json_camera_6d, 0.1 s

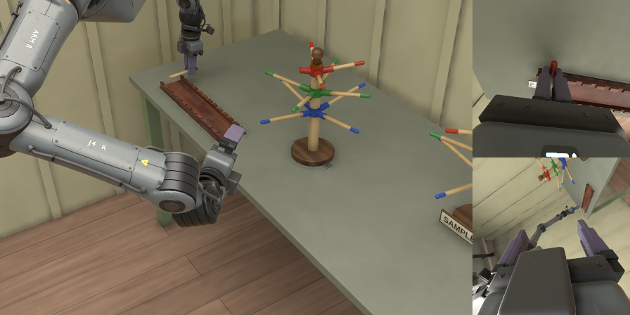R -15 -9 1268, 25 -43 87, -32 81 49, 94. L -164 -309 2297, -6 83 55, 53 50 -69, 10. Base. Camera 1156, -3 -80 -59
{"right": {"position": [-0.015, -0.009, 1.268], "rotation": [0.913, 0.402, -0.068, -0.320, 0.810, 0.492], "gripper": 0.094}, "left": {"position": [-0.164, -0.309, 2.297], "rotation": [0.844, -0.254, 0.473, 0.533, 0.495, -0.686], "gripper": 0.010}, "base": [0.000, 0.000, 0.000]}

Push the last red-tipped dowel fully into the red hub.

{"right": {"position": [-0.015, -0.009, 1.268], "rotation": [0.913, 0.402, -0.068, -0.320, 0.810, 0.492], "gripper": 0.094}, "left": {"position": [-0.156, -0.325, 2.266], "rotation": [0.771, -0.306, 0.558, 0.631, 0.482, -0.608], "gripper": 0.000}, "base": [0.000, 0.000, 0.000]}
